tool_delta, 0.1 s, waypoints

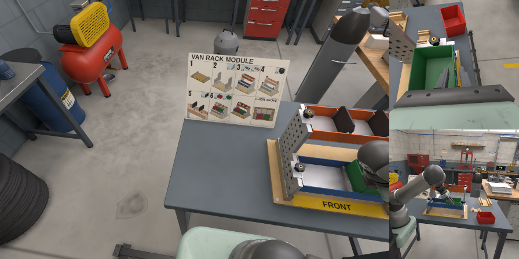R 567 545 199, 65 75 -10, -15 0 -99, 24. Base. Camera 682, 0 78 63, 100 0 0

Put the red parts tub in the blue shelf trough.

R506501479500500500500 B500500500
